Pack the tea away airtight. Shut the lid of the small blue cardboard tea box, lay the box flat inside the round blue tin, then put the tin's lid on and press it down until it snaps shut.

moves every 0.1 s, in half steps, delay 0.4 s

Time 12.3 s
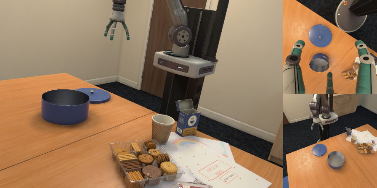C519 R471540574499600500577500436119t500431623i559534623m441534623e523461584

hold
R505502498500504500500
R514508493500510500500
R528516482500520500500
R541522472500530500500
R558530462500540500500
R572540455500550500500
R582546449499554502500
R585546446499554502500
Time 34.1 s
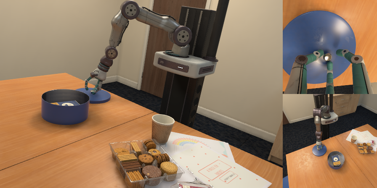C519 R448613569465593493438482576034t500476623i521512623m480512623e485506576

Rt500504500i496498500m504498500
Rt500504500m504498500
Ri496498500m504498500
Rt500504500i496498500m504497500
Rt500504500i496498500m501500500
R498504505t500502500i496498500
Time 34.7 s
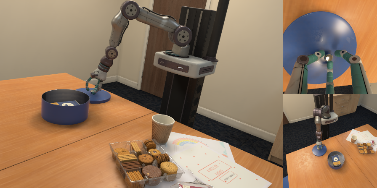C519 R449614569465594493438482576026t500479623i517510623m484509623e485506575

Rt500499500i496498500
Ri496498500
Rt500501500i499500500m501499500
Rt500507498i492496496m509495496
Rt500514494i485491489m517490490
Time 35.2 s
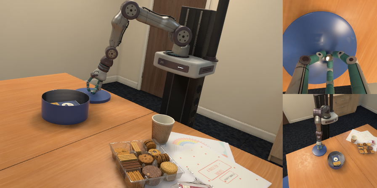C519 R449614569465593493438482576018t500482623i511506623m486508623e485506575

Rt500517491i480488485m521488486
Rt500515492i481489486
Rt500514493
hold
hold
hold
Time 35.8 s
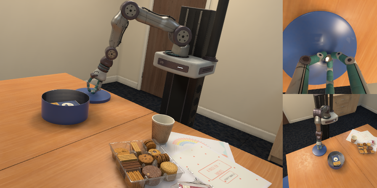C519 R448614569465593493438482576012t500485622i508505622m489507622e485506576

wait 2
R499492502
R499482502
R500474500
R502470501
R502454501
R500438496499498502500
R494426473498494504500
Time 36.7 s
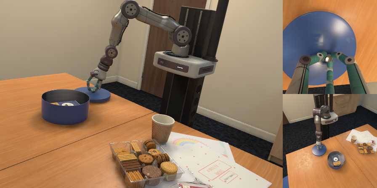C519 R448612569465593493438482576012t500485622i508505622m488507622e485505576

R488424447498486504500
R482438418498480504500
R477458398498476505500
R478474387498476505500
R477480385498476505500
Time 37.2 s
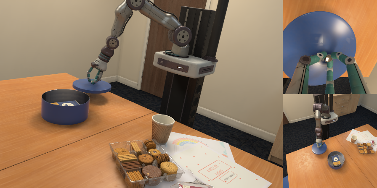C519 R447598566464593492436481575012t500485622i508505622m488507622e490494576

R477480383498478505500
R477480385495480507500
R477480385495480507500
R478480386495482507500
R480486393496484505500
